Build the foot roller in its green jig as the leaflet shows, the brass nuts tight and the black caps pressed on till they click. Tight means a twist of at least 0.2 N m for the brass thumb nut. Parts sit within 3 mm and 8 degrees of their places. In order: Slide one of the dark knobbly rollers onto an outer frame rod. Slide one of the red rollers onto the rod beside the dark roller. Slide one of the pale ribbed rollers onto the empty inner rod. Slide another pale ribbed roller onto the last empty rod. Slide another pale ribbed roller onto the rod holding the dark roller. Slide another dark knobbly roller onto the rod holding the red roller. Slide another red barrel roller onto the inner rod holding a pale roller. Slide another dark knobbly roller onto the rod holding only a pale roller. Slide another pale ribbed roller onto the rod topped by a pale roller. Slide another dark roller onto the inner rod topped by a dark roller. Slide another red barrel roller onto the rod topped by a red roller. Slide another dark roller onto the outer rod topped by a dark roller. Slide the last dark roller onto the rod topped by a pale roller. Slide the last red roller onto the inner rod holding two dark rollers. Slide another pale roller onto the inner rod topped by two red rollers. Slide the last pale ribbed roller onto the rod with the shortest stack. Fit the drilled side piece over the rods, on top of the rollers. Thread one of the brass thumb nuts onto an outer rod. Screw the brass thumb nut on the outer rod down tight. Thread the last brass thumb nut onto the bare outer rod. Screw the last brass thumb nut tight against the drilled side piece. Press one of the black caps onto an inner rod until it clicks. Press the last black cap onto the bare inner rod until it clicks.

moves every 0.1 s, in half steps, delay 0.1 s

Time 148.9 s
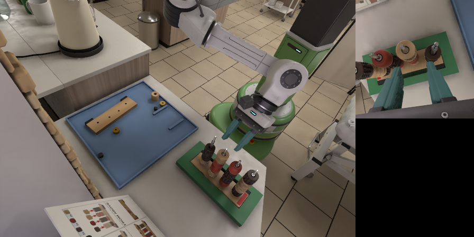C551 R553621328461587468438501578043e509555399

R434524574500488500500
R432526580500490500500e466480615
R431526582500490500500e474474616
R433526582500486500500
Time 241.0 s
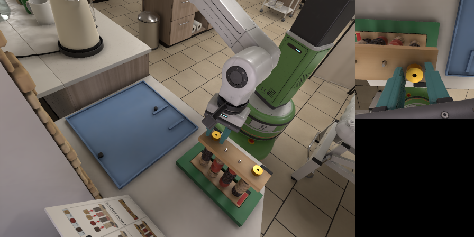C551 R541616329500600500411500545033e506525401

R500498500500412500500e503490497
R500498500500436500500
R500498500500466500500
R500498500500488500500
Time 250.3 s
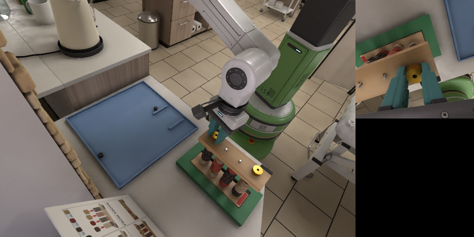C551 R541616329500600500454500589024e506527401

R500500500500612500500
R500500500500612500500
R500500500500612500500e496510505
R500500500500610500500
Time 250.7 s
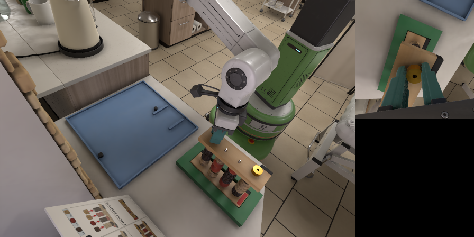C551 R541616329500600500534500594024e506528401

R500500500500610500500e500506500
R500500500500612500500
R500500500500612500500e499506502
R500500500500612500500
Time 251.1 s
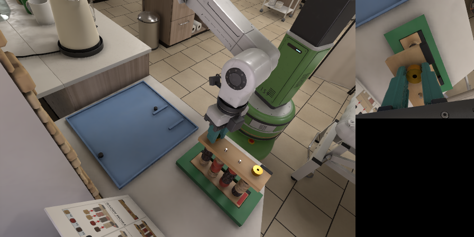C551 R541616329500600500592500540024e505530402

R500500500500610500500e500508500
R500500500500610500500
R500500500500612500500e499512502
R500500500500612500500
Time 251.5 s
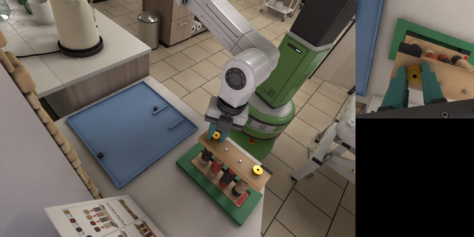C551 R541617329500600500592500461024e505532403

R500500500500612500500e496510505
R500500500500612500500
R500500500500610500500e499508504
R500500500500610500500
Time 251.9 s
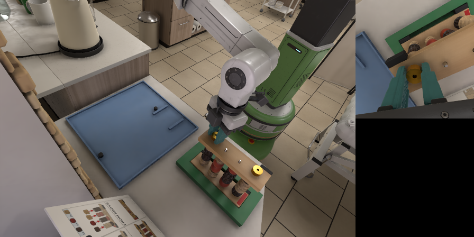C551 R541617329500600500535500406024e505535403

R500500500500608500500e498510506
R500500500500590500500
R500500500500564500510
R500500500500534500506
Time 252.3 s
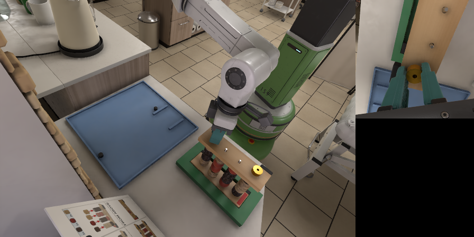C551 R541617329500600500462500408024e504537404

R500500500500512500500
hold
R502500501500492500500
R502500501500454500503e501492496
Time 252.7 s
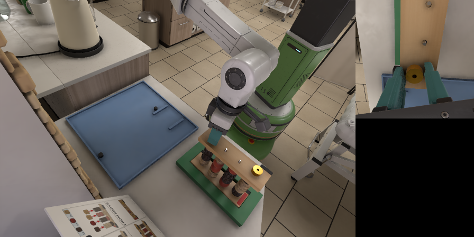C551 R541617329500600500448500414030e504538404

R502498501500414500500
R500498500500394500500e500482494
R500500500500390500500
R500498500500388500500e501484496
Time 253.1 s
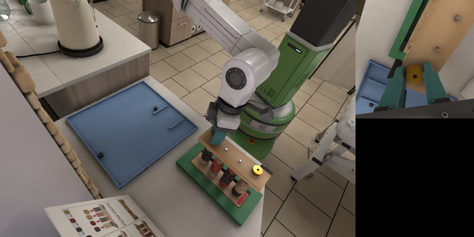C551 R541617329500600500497500400030e505536404

R499498502500388500500
R500500500500388500500e501488498
R500500500500390500500
R500498500500390500500e501488496
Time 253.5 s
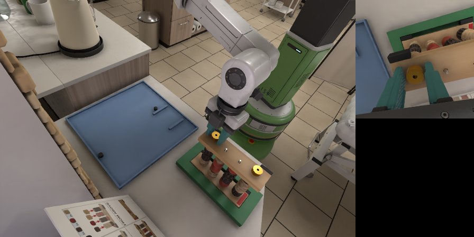C551 R541617329500600500571500429033e505533403

R500498500500388500500
R500500500500388500500e504484495
R502502501500390500500
R502498501500390500500e502488494
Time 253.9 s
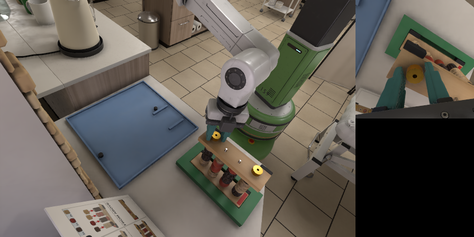C551 R541617329500600500600500503033e505531402

R500496500500388500500
R500502500500388500500e501492496
R500502500500388500500
R500496500499388502500e504486495
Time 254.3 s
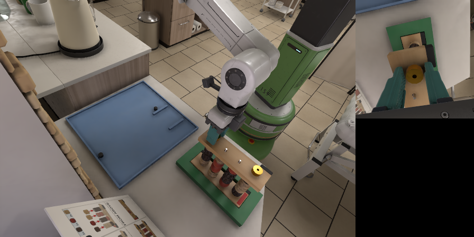C551 R541617329501600500567499575033e506529402

R499498502499390502500
R499500502500390500500e500492500
R500498500500390500500
R501500498500388500500e504488495
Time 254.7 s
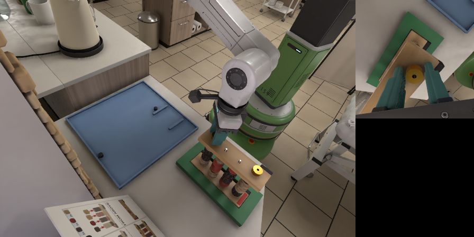C551 R541617329500600500492500600033e506527401

R500502500500388500500
R499498502500388500500e499494502
R500496500500390500500
R500500500500390500500e504492495
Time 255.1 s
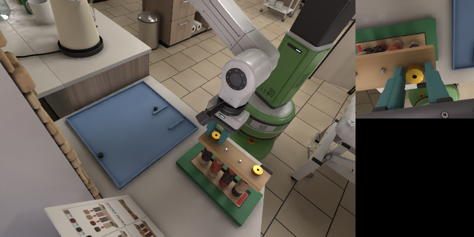C551 R541617329500600500421500562033e506526401

R502502501500392500500
R502498501500410500500e500494500
R500496500500436500500
R500500500500466500500
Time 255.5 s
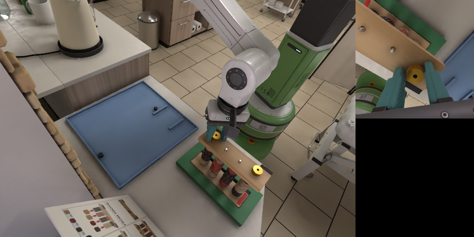C551 R541616329500600500400500492033e506525400

R500502500500488500500
hold
R500498500500500500480
hold
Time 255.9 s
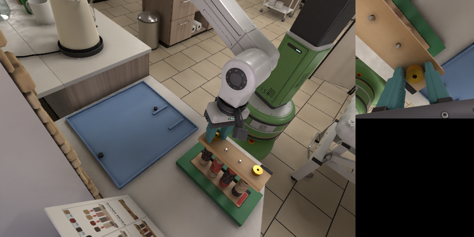C551 R541617329500600500403500476033e506525400

hold
hold
hold
hold
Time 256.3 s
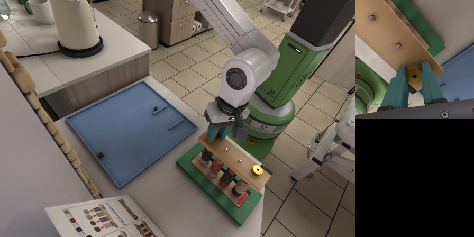C551 R541617329500600500403500476024e506525400

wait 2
R500500500500546500500e499500502
R500500500500592500500
R500500500500610500500e500504500
R500500500500610500500
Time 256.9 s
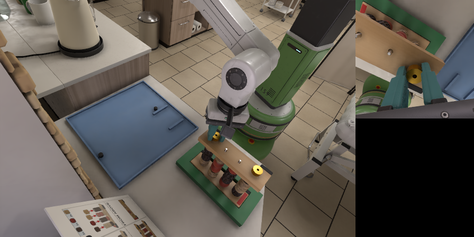C551 R541617329500600500402500518024e506525400

R500500500500610500500e500502500
R500500500500612500500
R500500500500612500500
R500500500500612500500e499504502
